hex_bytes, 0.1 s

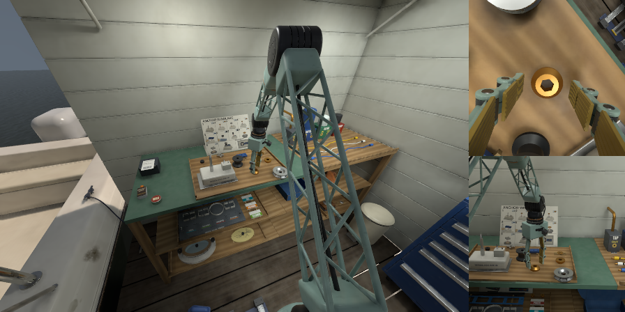R 146 664 866, 0 100 0, -52 0 -86, 78. Base. Camera 722, 0 55 83, 100 0 0

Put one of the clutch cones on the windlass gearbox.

8038058478008008008E2800800800
